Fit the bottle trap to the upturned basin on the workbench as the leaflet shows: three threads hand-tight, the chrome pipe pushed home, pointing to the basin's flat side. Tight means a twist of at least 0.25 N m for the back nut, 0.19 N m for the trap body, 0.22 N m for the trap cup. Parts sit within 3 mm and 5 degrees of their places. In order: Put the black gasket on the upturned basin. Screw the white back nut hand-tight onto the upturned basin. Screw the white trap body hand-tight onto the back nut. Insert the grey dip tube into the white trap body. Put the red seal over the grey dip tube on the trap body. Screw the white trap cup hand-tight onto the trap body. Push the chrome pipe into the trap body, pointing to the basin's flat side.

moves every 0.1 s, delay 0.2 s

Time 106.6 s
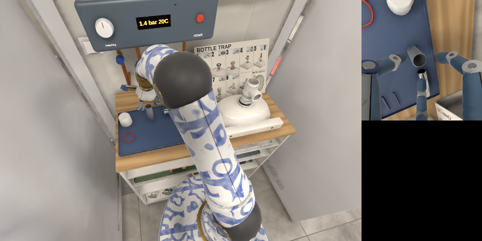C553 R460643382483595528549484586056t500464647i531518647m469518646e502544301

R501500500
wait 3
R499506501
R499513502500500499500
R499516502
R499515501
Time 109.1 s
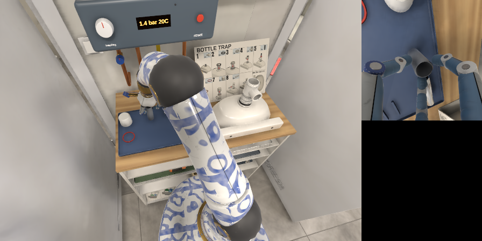C553 R460652383483595528549484586038t500473647i523514647m476514646e499548305

Rt500505500i495498500m504497500
Rt500505500i495498500m504497500
Rt500503499i496498498m503498499
Rt500509496i488493494m511493495
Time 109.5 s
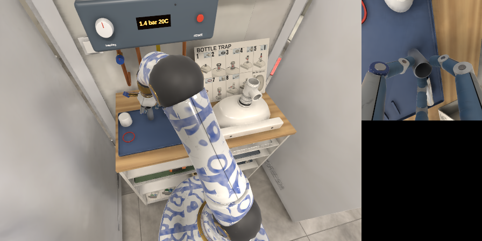C553 R460652383483595528549484586030t500478647i520511647m479512647e499548305

Rt500514493i481488489m518489490
Rt500516492i480488488m520488488
Ri481488489
Rm519489489
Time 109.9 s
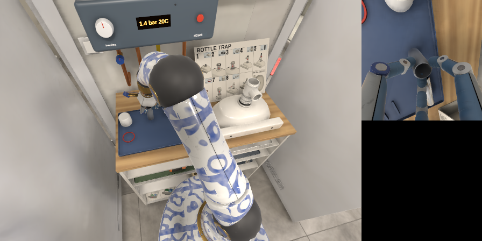C553 R460652383483595528549484586026t500480646i518511646m480512646e499548305

Rm519489490
hold
R500494500
R500483500
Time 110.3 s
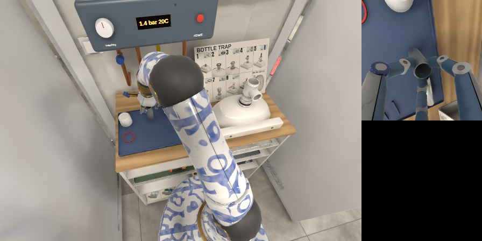C553 R460652383483595528549484586026t500480646i518510646m481512646e499548305

R505474500504498500500
R512471501509496499500
R524471502512494497500
R537474504512493496500
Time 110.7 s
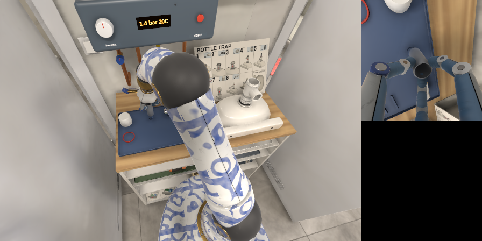C553 R461646383483594529548482586026t500480646i518510646m481512646e501545302

R546478507510493495500
R550481508507494495500
R551483508506495494500
R552484508505496494500
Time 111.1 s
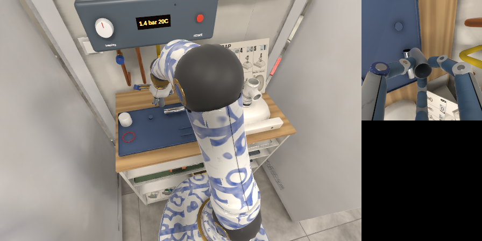C553 R478634386484588544537464585026t500480646i518510646m481512646e510537294

R552485509504496494500
R551486509503496494500
R552486509502497494500
R552485509502497493500
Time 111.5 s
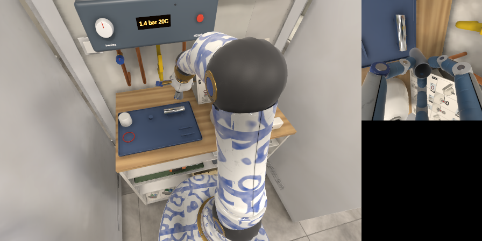C553 R500627390488586550528455585026t500480646i518510646m481512646e521533290

R552485509502498493500
R552486508501499494500
R551485508501499494500
R551484508500500494500
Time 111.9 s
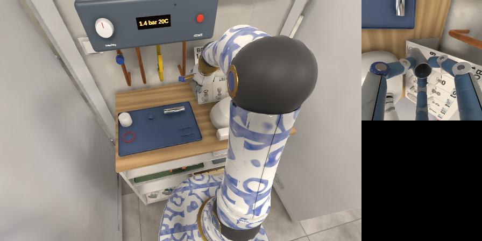C553 R523621393494585552520450584026t500480646i518510646m481512646e528532288

R551481507500501494500
R550478507500503494500
R546474506500505496500
R544470505500507498500
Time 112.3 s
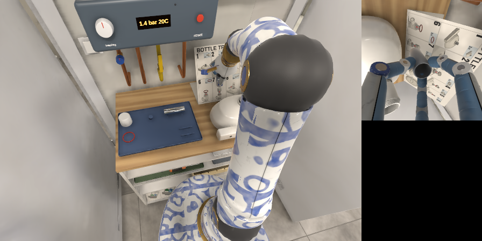C553 R545613397500585553516448584026t500480646i518510646m481512646e532532289

R542465502499512501500
R539462498498518504500
R534463495498525508500
R529468492497531513500i481490490m518488490
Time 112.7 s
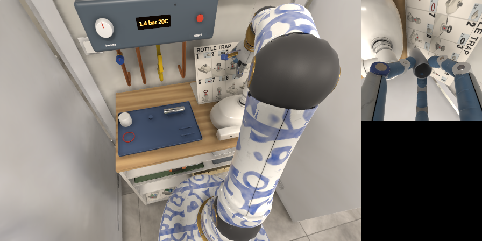C553 R563600398508586551527449582026t500480646i518510646m481512646e535532290

R522477490496534515500
R517485490495536515500
R512494491494535514500
R509503493494534513500
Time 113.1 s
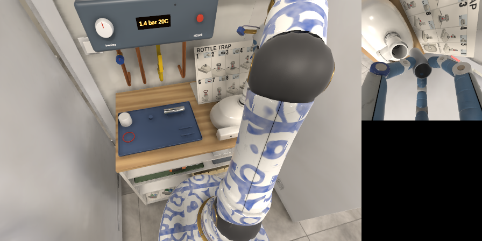C553 R575588395512590541569463562026t500480646i518510646m481511646e536534293

R506510496495530511500
R503513498496523507500
R501511499497514504500
R500505500
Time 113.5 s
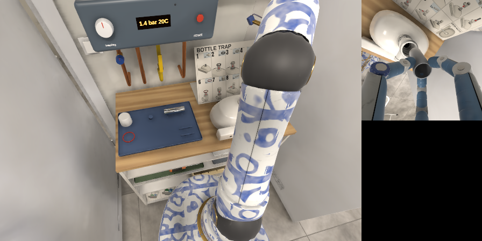C553 R578589392511596527595482525026t500480646i518510646m481511646e537537301

R500500500500501500500
hold
hold
R498507501499500501500
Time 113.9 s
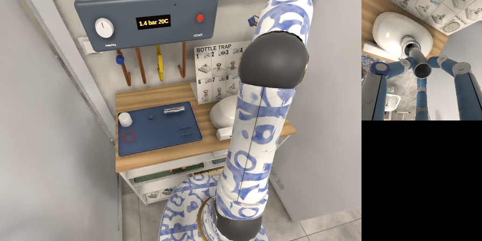C553 R578591391511596524597484517026t500480646i518510646m481511646e536538304

R497514501497500502500e497504508
R498516501
R499515500
R500517499
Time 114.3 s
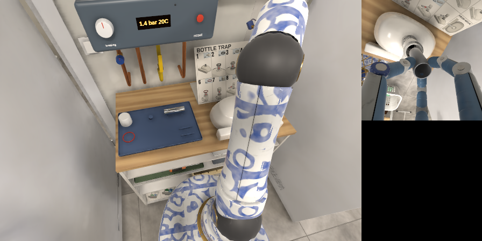C553 R578595392510597522598486517026t500480646i518510646m481511646e536539305

R500521500
R500523500
R500523500
R500521499
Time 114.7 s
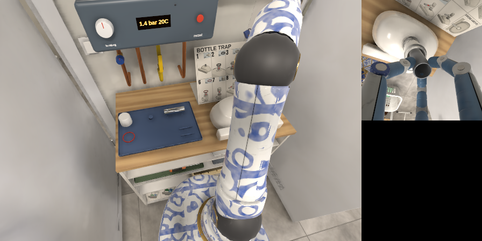C553 R577604392510597522598486517026t500480646i518510646m481511646e535540306

R500518500
R500510500
hold
hold
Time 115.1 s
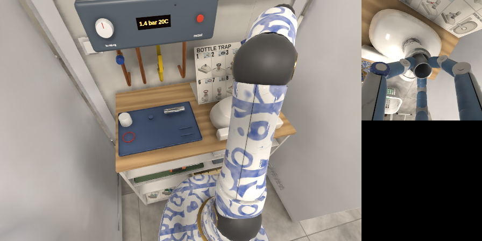C553 R577612392510597522598486517026t500480646i518510646m481511646e535540307

R500500500t500512495i486492493m514491493
Rt500504498i495497498m505497498
Rt500499500i501500500m499500500
Rt500499500i501501500m499501500
Rt500498500i501501500m499501500
Rt500498500i502501500m498501500
Rt500493500i505503500m495502500
Rt500492500i507504500m493504500
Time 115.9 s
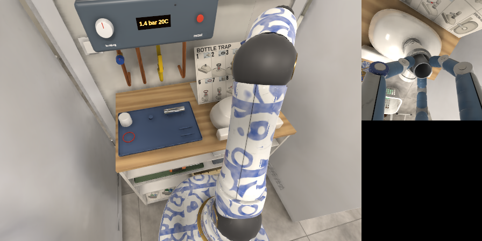C553 R577612392510597522598486517031t500478647i520512646m479513646e535540307

Rm495503500
Rm498501500
R500498500
R500491500
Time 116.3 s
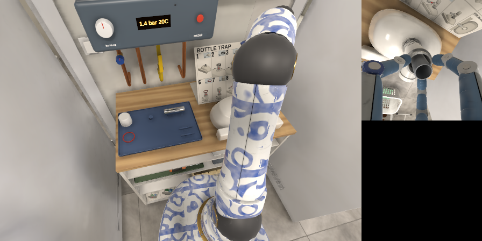C553 R577612392510597522598486517042t500471647i524514646m474515646e535540307

R500484500
R500481500
R500483500
R500490500
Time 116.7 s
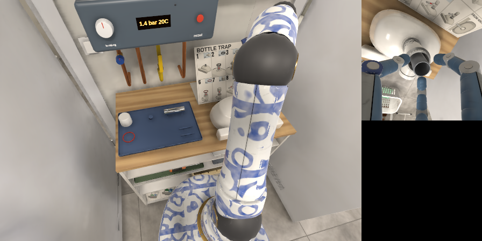C553 R577609392510597522598486517046t500469647i527516647m473516646e535540306

hold
hold
hold
Rt500497501i502501501m498501501
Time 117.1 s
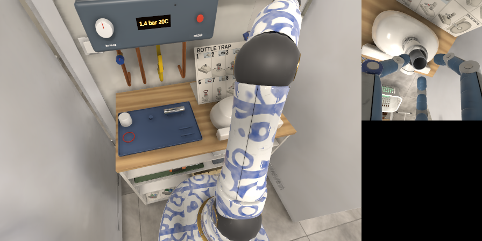C553 R577604392510597522598486517046t500469647i527516647m473516646e535540306

Rt500485504i513507504m487507504
Rt500467504i528516504m472516504
Rt500458501i538522500m464521501
Rt500465497i533519497m467519497
Rt500479495i520512495
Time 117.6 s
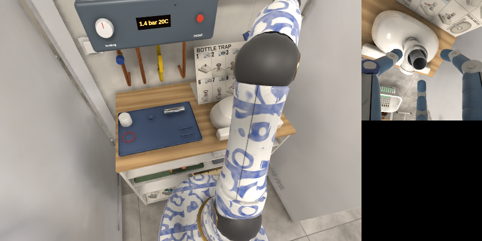C553 R577605392510597522598486517087t500447651i544525651m456525651e535540306

Rt500489497i509505497
Rt500495498m497502498
hold
Rt500501500
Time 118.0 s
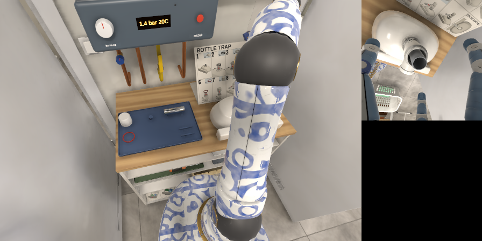C553 R577605392510597522598486517142t500418647i570541647m430541647e535540306

R498496498t500507500i495497500m504498500
R495489496502500501500t500513500i490494500m509495500
R487490492504500501500t500512500i490494500m510494500
R477499486505499501500t500510500i491495500m509494500
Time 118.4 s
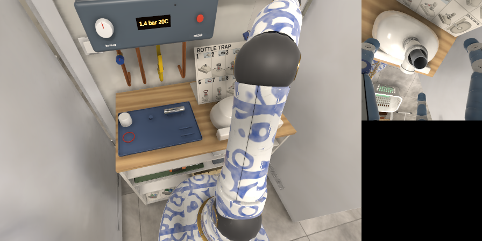C553 R577603391510597522598486517142t500421647i568539647m432540647e535539305

R467511486505496500500t500506500i491495500m509494500
R460522490505492500500t500505500i491495500m510494500
R458530497505488499500t500505500i491495500m510495500
R457534503505484498500t500506500i491495500m510495500
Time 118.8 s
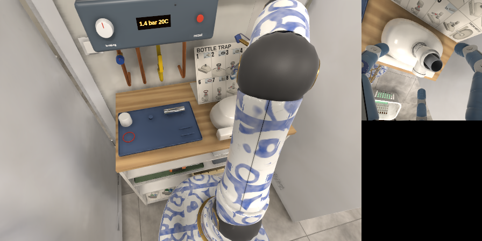C553 R566605386508595530597486520115t500434647i556532647m444532647e533534295

R456533505505482497500t500507500i491495500m510495500
R455532506505481497500t500508500i491495500m510494500
R454527503505481497500t500508500i490494499m510494497
R452524500505480497500t500508500i490494495m508495495
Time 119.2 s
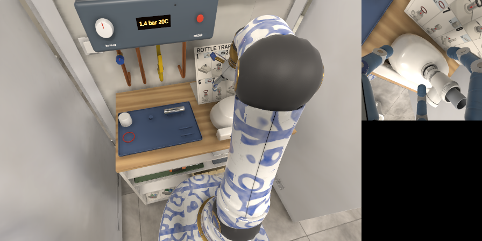C553 R547619387503592538589480541093t500441647i546527647m455526647e530532289

R450520496504480497500t500508500i496497499m504497497
R449517493504481497500t500508500i496498496m502499497
R449515490503481497500t500508496i500500499m501500500
R448513488503482498500t500505499i491495496m508496497
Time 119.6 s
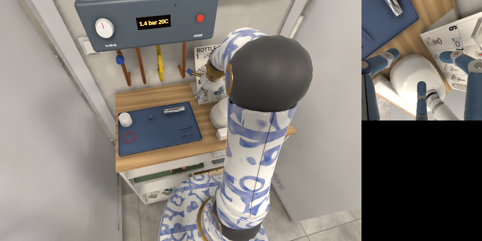C553 R526629387496590544573472563072t500451647i536521645m464520643e527532289

R448512486502482498500t500501500i500500499m500500499
R450511484502482497500t500503500i499499500m501499500
R451511483502483497500t500510497i493496498m507496498
R450512482501483498500t500502498i502501500m498501501
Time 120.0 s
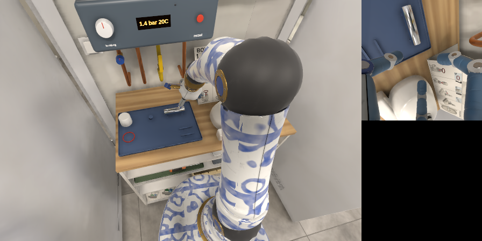C553 R504635381488588546552466578062t500457646i532518642m468519641e524532288

R450512481500483497500t500502500i497499499m502498499
R451512480499484497500t500497498i505503500m494503501
R451512479499484497500i504502500
R451513480498485496500
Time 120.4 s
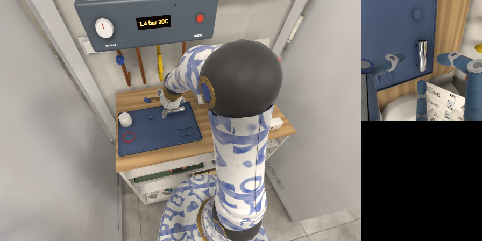C553 R483640373482588543529463588058t500461644i531518641m469518641e519533288

R451514480497485495500
R451516480496485494500
R453518480494485493500
R454520481493485492500
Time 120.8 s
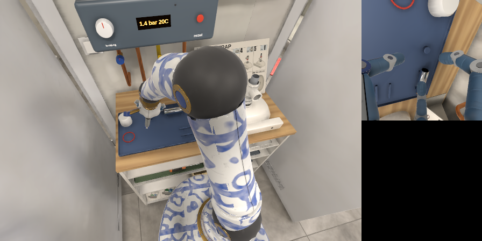C553 R462646364479591536506465593064t500460642i535520641m465520642e510536290

R456523483492484492500
R460527486490484491500
R471527490490485491500
R483524495491488493500
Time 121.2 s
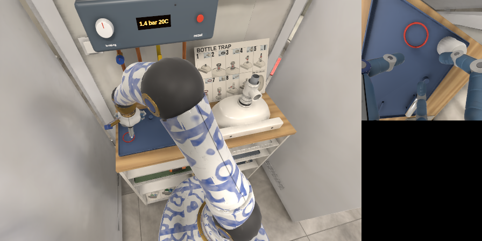C553 R443655356484596521480476595064t500460641i535520641m465520642e498543296

R493516499494493497500
R499507500497497499500
hold
R500499500
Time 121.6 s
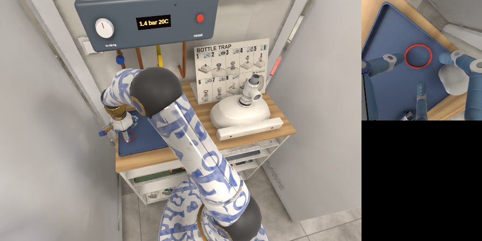C553 R436664353491599508465489593064t500460641i535520641m465520642e490553304

hold
R500504501499500498500
R500510501495500495500
R500516501494500493500
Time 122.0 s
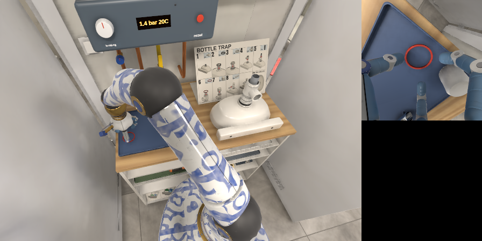C553 R436664353491599508464490593064t500460641i535520641m465520642e490554305

R500519501495500495500
R500518500
R500515500499500499500
R500510500
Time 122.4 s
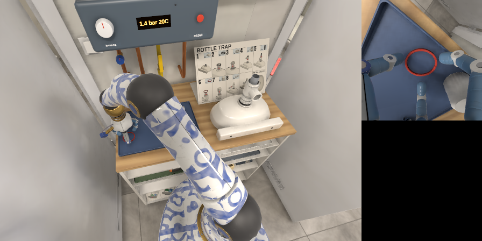C553 R436671354499600500464500593064t500460641i535520641m465520642e486560309

Ri502501501
Rt500499501
Ri503501502
Rt500499502m500500501
Rt500504497i497498494m505497494
Rt500506494i497498494
hold
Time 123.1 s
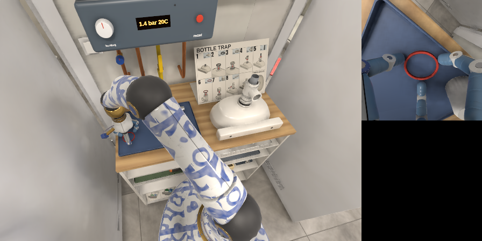C553 R436673354500600500464500593062t500460641i533519641m465520641e484563310

Ri497498496m504498496
R500502500t500504501i495497499m506497499
Rt500501504
Rt500503502i495497498m506497498
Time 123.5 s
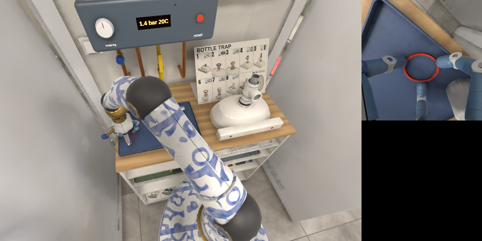C553 R436674354500600499464500593053t500465635i529517635m470517635e484563310

hold
Rt500505498i495497496m506497496
hold
Rt500506499i493497497m506496497
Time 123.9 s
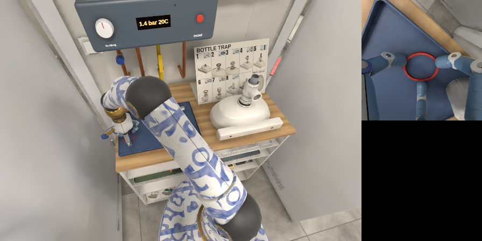C553 R436674354500600499464501593051t500464638i529516635m472516635e484563310

R500500500t500504499i495498498m505497498
R500495500
R500490501502500501500
R501487500503500502500
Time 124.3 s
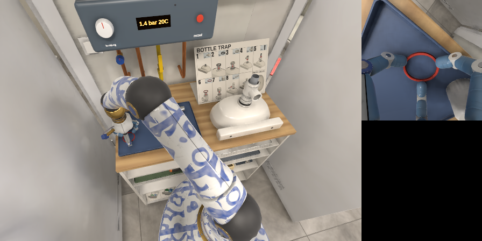C553 R436674353500600499464501593051t500465637i529516634m472516634e484563310

R506481501506501504500t500504499i494498498
R515474504511501507500i493497497m506496497
R525470508514501509500t500505498i492497497m507496497
R535471512514501509500t500506497i491496497m508495496
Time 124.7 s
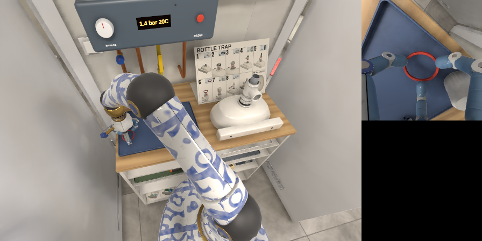C553 R437669354497600504464495593050t500466637i529516634m472516634e487558307

R541473516513501507500t500507497m509495496
R544475517512501505500t500508497i491495497m510495496
R544478518510502504500i490495496m511495495
R545479519509502503500t500509496i489494495m512494495
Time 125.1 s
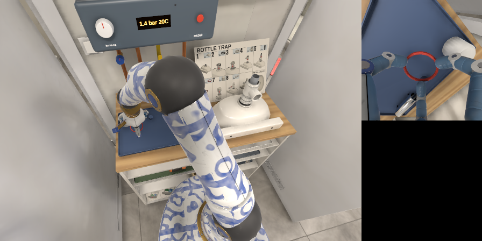C553 R451656360484596525468471590050t500466637i528516634m471516634e500543298

R545480520508501502500
R545480520506501500500t500511495i488493494m513493494
R545481520505502499500
R545482521505503498500t500512494i486492493m514492493
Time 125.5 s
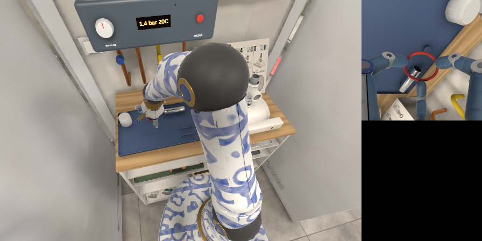C553 R469647368480590539472457586050t500466637i528516634m472516634e513536293

R546483521504502497500t500513494i485492493m515492493
R545483521503502497500t500514493i484491492m516491492
R546482520502503496500
R546482519501503495500t500515493i483490491m517490491
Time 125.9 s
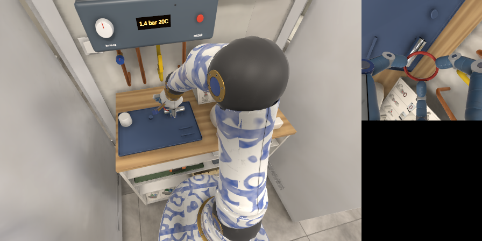C553 R489639377483587545473452583050t500466637i528516634m472516634e523533291

R546481518501502495500
R547480517501502495500t500516492i482489490m518489490
R547480514501503495500
R547480512500503495500
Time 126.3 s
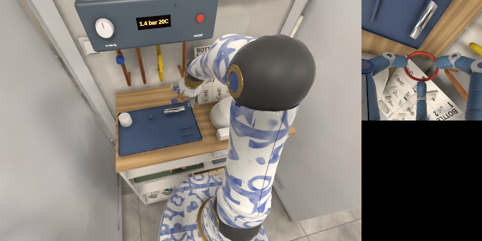C553 R509631386489587548473451583050t500466637i528516634m472516634e529532289

R548478511499503495500
R547478509498502496500
R547477506496502497500
R548477503495502497500
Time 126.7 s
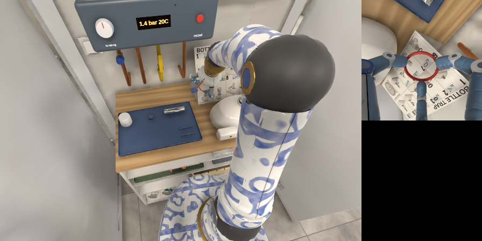C553 R529622391497588548473453584050t500466637i528516634m472516634e533532289

R548477501493503497500
R547477500491502498500
R549477499489502499500t500517491i481490491m518490491
R549480499486502500500
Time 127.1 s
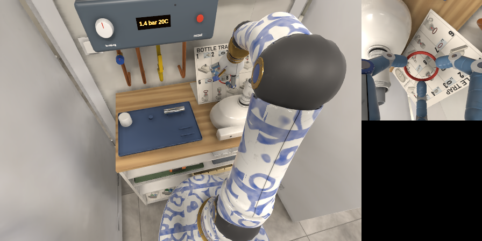C553 R549612393502591541473461588050t500466637i528516634m472516634e537533290

R546486499483502501500
R540494500481502501500
R528503501482502501500t500517491i480488489m519488490
R516512501484501501500t500518490i480488488m520487489
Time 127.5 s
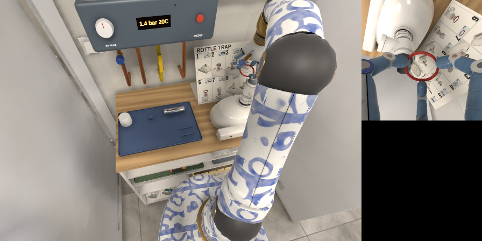C553 R570604392502597522475479595050t500467637i528517635m472517635e544538301

R507513500489501501500
R502508500i479488488
R500502500499500500500
hold
